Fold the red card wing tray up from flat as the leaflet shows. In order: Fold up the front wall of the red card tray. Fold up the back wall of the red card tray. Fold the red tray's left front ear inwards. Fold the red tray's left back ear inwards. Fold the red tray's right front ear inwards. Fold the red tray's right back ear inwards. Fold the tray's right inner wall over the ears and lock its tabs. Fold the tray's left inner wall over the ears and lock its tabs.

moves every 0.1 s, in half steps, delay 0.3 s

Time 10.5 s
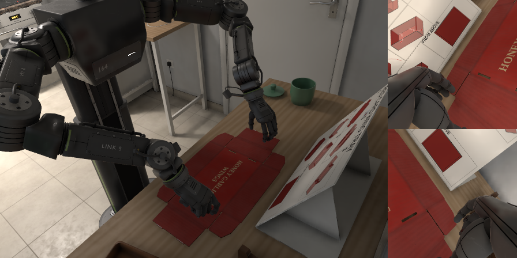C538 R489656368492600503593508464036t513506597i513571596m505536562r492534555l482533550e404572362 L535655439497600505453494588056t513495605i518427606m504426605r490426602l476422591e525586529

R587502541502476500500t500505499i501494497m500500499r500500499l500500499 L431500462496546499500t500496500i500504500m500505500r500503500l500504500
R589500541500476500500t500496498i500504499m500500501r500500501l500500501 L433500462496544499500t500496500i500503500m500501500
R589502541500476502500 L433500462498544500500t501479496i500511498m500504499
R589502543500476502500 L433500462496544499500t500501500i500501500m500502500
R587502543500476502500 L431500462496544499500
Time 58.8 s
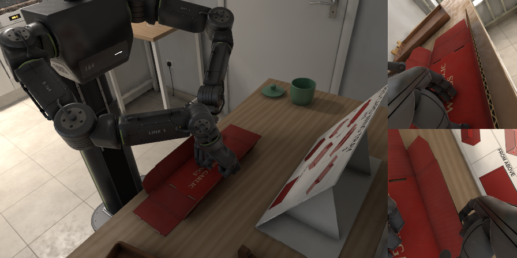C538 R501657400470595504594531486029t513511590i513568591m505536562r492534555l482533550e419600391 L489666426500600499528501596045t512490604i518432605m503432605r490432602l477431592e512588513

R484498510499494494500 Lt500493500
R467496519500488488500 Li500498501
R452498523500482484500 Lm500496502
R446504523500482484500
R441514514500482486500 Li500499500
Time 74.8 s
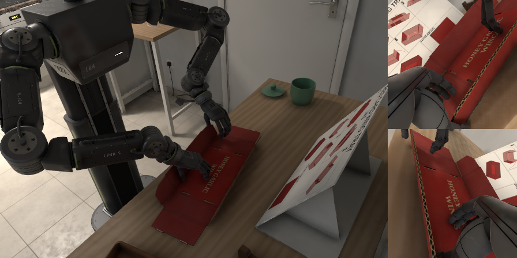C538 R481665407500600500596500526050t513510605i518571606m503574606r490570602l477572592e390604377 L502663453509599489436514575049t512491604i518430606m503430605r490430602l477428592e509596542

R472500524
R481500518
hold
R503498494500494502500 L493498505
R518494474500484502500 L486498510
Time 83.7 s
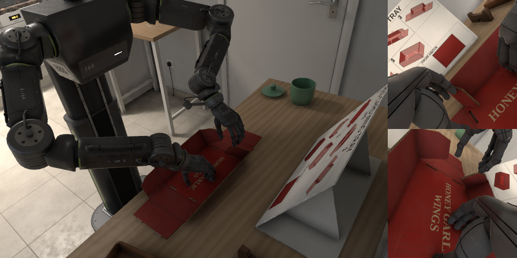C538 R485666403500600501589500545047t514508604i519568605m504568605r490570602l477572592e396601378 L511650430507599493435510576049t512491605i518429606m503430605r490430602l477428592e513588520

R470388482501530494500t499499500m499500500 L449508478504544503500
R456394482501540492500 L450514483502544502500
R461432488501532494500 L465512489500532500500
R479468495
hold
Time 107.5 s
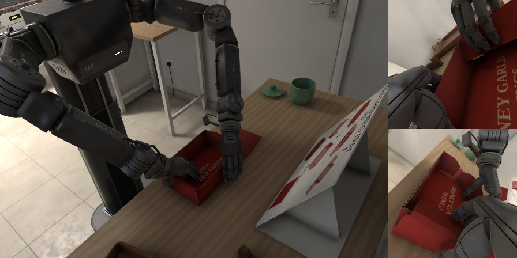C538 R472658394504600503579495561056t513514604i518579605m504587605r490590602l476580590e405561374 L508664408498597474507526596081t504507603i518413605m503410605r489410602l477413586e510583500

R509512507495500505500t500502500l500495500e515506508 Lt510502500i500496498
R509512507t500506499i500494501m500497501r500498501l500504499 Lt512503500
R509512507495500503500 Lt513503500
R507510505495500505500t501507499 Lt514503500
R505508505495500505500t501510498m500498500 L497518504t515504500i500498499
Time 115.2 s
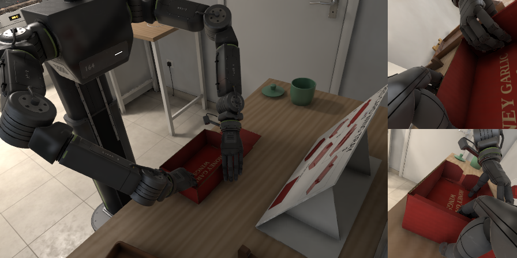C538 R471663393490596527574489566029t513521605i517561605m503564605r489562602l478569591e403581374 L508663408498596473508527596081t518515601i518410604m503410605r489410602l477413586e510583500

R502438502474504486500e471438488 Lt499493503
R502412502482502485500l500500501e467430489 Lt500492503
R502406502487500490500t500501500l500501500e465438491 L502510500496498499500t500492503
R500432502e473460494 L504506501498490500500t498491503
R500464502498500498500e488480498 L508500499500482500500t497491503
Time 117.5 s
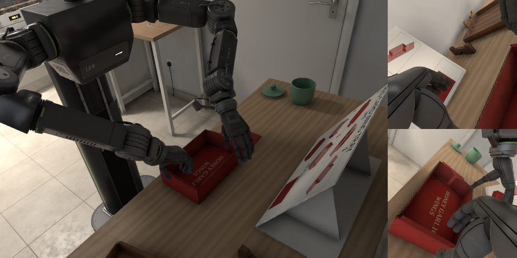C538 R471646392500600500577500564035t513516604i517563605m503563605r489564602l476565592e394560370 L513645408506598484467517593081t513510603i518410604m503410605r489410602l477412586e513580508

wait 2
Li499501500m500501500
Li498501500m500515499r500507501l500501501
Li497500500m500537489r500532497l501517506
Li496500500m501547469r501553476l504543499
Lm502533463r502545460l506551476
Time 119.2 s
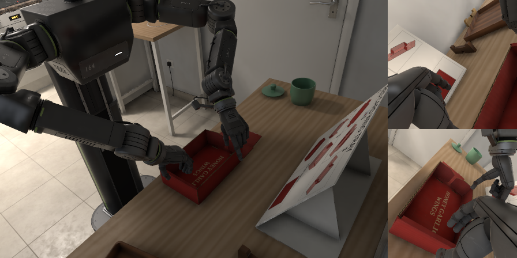C538 R471646392500600500577500564035t513516604i517563605m503563605r489564602l476565592e394559370 L513645409506599484465517592052t513504604i513415605m505463563r492466556l482467550e513580509

R527496536498508500500 L508498574511456510500t499498497i500503496
R539496550500512500500 L508498572511456510500t500495499i501504500r500500499
R544498557500514500500 L508498574513454510500t500499499i500500499
R546498557500514500500 L506498574513454510500i500500499
R543504555500512500500 L504500573513454510500
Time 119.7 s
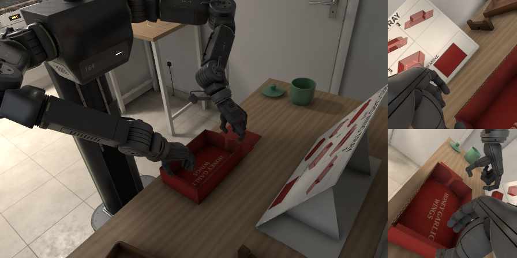C538 R473645395500600500578500563035t513516604i517563605m503563605r489564602l476565592e396558371 L514645423503600492439508579030t513490591i513431592m505464562r492466556l482467550e514580517

R532522543500510500500 L506502574511454510500e502494527
R522542529500508500500 L508508572511454510500e503488523
R512560518 L510516570509454509500e504478517
R505566511 L512526568507454509500e503472508
R501570504498502498500 L515536567505454509500e503470507
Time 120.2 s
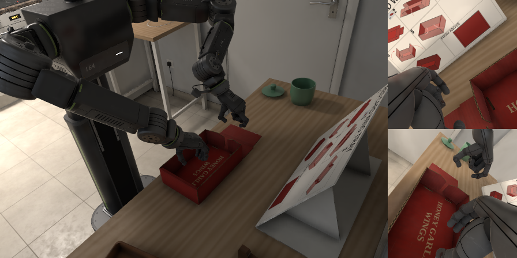C538 R482647406499600500583501555035t513516604i517563605m503563605r489564602l476565592e409554377 L516645440496600500415497552028t513489590i513433591m505464562r492466555l482467550e515580523

R499568504 L515542565505454511500e501484506
R499560504498502500500 L517548565503454510500e500500516
R500548502 L517550565503454510500e498506512
R500536502 L517550565503454508500e498508512
R498526502 L515546563503456508500e498508512
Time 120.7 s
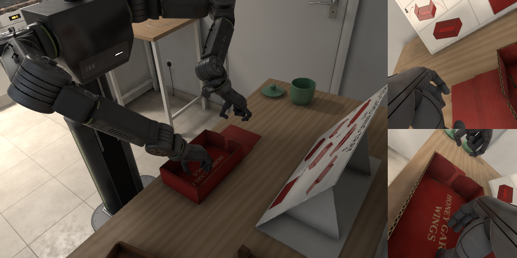C538 R484660408500600500585500553035t513516604i517563605m503563605r489564602l476565592e415563379 L518650452490599501404490525028t513489590i513433591m505464562r492466555l482467550e515575527

R498516502 L510534546503468505500
hold
Rm500502500 L503506507
Ri500502501m500502501
hold
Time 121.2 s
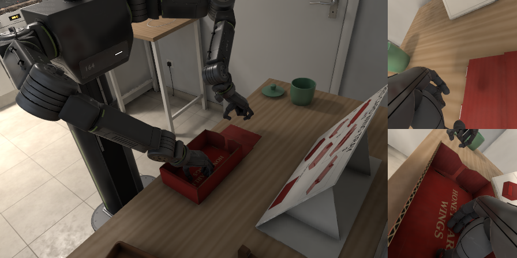C538 R484666408500600499585500553034t512516604i517562605m503562605r489564602l476565592e416569380 L522660465483599498402483494028t513489590i513433591m505464562r492466555l482467550e515577531

R494514499i501503501
Rm500503501
Ri501504501
L500498498
Rt500500501 L501498496
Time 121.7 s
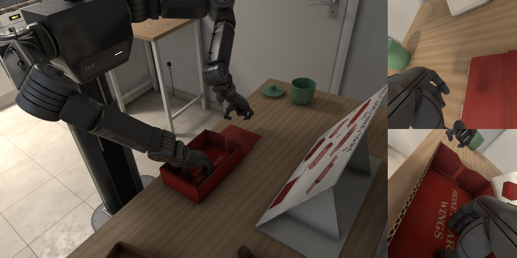C538 R485666408500600500585500553034t512515604i518562605m503562605r489564602l476565592e416569380 L522661466483599499402483491028t513489590i513433591m505464562r492466555l482467550e515577530

Ri500504501
hold
Ri500504501
hold
Ri500505501
Rt500499500 L500514500500500502500
Rm500502501 L500538500499500504500
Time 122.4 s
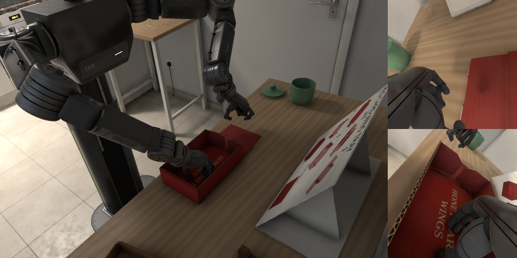C538 R484666408500600499585500553034t513516605i518562605m503563605r489564602l476565592e416569380 L522661466483599499402483491028t513489590i513433591m505464562r492466555l482467550e515577530

L500552502
Rt500498500 L500550502
Ri500506501 L496534497
L492520489
L486510482i500500501
R496516499500500502500 L481506479
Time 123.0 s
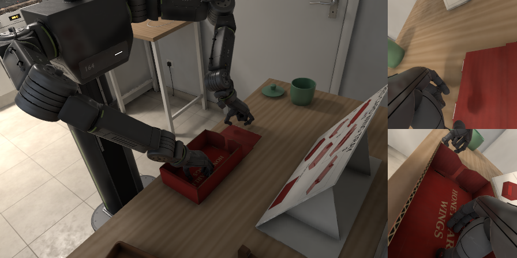C538 R484666408500600500585500553034t513516605i518562605m503563605r489564602l476565592e416569380 L522667466482598499402481491028t513489590i513433591m505464562r492466555l482467550e515581529

Ri501507500 L482500481500500502500i500499502
L488494488e502494488
L493486493i500499502e503486494
Rt500498500 L495476493i500501502
Rm500503501 L493460491
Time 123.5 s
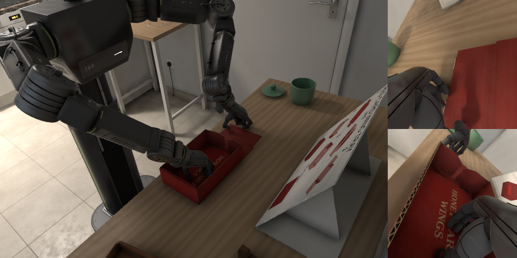C538 R484666408501600500585500553034t513516604i518562605m503563605r489564602l476565592e416570380 L520669463482598498402482491028t513489590i513432590m505464562r492466555l482467550e514582526

Rt500498500i500506501 L490440486499502504500i500503500e506456501
L493454491499502508500i501504499e505460497
L502494500498502512500i501505499e502478498
L512532512500500514500i501506499
Ri499505501 L518550519500500512500i501506499
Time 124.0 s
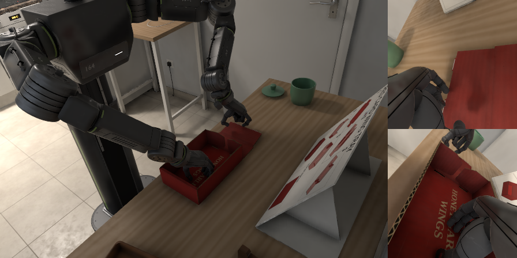C538 R485666408500600500585500553035t513515604i518564605m504563605r489564602l476565592e416569380 L519664462481598498402481491030t513489590i512429593m505464562r492466555l482467550e515579526

Rm500503501 L512544514i501505499
L498526500499500504500
Rt500498501 L488498486500502500500i500499500
L481468479501504494500i500498500
Rm500503501 L477442477500506488500i500499500
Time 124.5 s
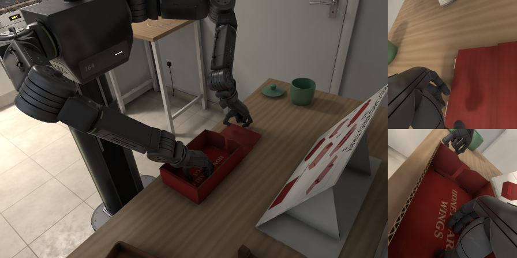C538 R484666408501600500585500553035t513515604i518564605m503563605r489564602l476565592e416570380 L521667464473596498404473491027t513489590i513435591m505464562r492466555l482467550e515578527

L474422472500510484500e504460486
L464414467501514482500e504448474
Re504512503 L455414461501522482500i501506499e501432464
Rt501499500 L447422460500528486500i501507499e498426455
L443432461500534488500i501507499e494432455
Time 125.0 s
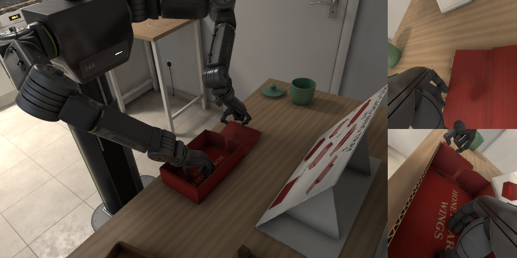C538 R485666408500600500585500553036t512515605i517563605m503563605r489564602l476565592e416569380 L518663462477597498403477493030t513489590i512428592m505464562r492466555l482467550e515575525

L441446461500536488500i501507499e494448457
L439460459500538488500e491462450
Ri500505500 L440474455498538488500e486464439
L442488451496540485500e485470435
Rm499501501 L448500454494542485500e483484437
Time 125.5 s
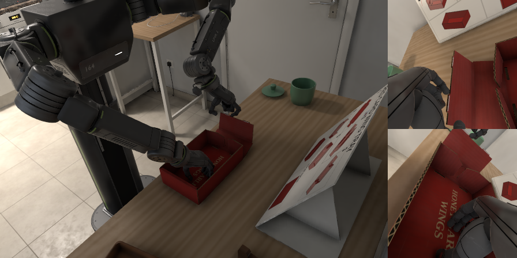C538 R484666408500600500585500553036t512516604i517564605m504564605r489564602l476565592e416570380 L508646454489599501401489512028t513489590i513433591m505464562r492466555l482467550e515562517

L455512459494542485500e487502450
L468522469494542485500i500501500e496520473
Rt501498501i500504501m499500501 L482530483492540485500i500500501e503536496
L491528493492532487500i500499501e505534507
Li500498501e503518505
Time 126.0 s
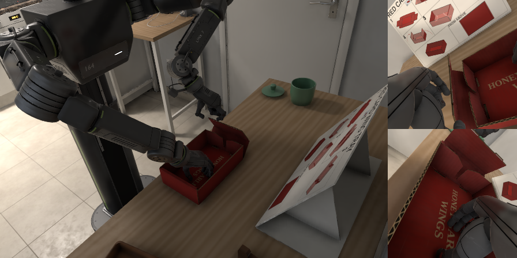C538 R484666408500600500585500553036t512516604i517564605m504565605r489564602l476565592e416569380 L498643446499600500407499537027t513489590i513435591m505464562r492466555l482467550e513557505

Ri500504501 Li500498501
L500504498i500498501
Ri501504500m500500501 Li500498501
Rt502498500 Li499497500
hold
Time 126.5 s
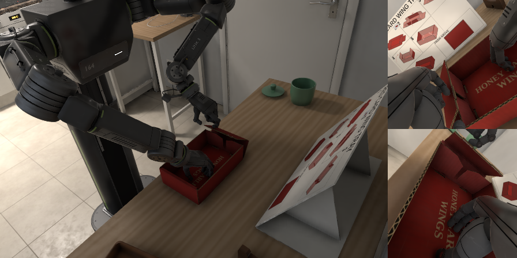C538 R484666408500600500585500553036t512516605i517564606m503564605r489564602l476565592e416569380 L495647443508600495418509557027t513489590i513434591m505464562r492466555l482467550e513562504

Ri500502500m500499500 Lt500501501i500498502m500500501
Lt501504506i500495508m500499510r500501505l500500501
Lt502510512i502487513m499492527r499499521l501502512
Ri500502501 Lt500517511i502482510m498468538r497477542l499492532
Ri500501501 Lt500517506i504486504m499450530r497454540l494465539
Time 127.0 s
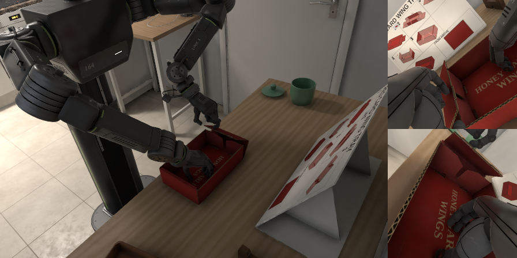C538 R485666408500600500585500553037t513515605i518564605m503564605r489564602l476565592e416569380 L495648443508600495418509557029t513489591i513432591m505464562r492466555l482467550e513562504

Rt501499500 Lt499510502i503496501m500463515r499448522l493446522
Lt499504500i503497500m500479502r500469505l493456503
Ri499501500 Li503498500m500490499r501487499l499478494
Lt499501500r500494499l501492496
L498502498498504498500i503499500
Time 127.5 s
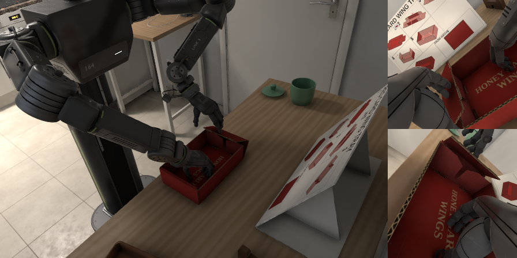C538 R485666408500600500585500553036t513515604i518564606m503563605r489564602l476565592e416570380 L495648443508600495418509557080t514509604i515412604m503420606r489426604l477435593e513562504

Ri499500500 L498504498493510491500
L497510493488520486500
L498516488488528484500
Ri499501501 L500524484490534488500e506528517
Rt501505500i500498500m500499500 L503528480495538493500i501501500e510534530
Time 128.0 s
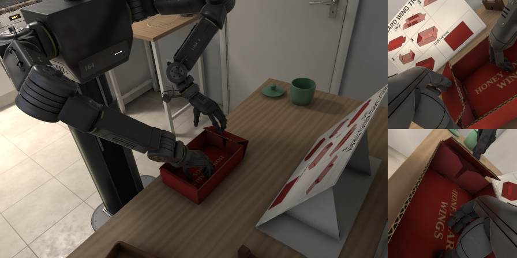C538 R485666408500600500585500553037t512515604i518564605m503563605r489564602l476565592e416570380 L495648442509599493419511558081t512511603i518410604m503410605r489410602l477412586e513562504

Rt501510499i500495500m500498500e502508502 L505530480498540500500e510536542
Rt501512498i500494499m500497499 L503528482504544503500e510530546
Rt501511498 L504526488507544505500e508520544
Rt500504500m500499500 L505524495509546507500i499500500m501501501e507518550
Rt499491502i500500501m500502501 L506524501511548508500m502503502e505520551
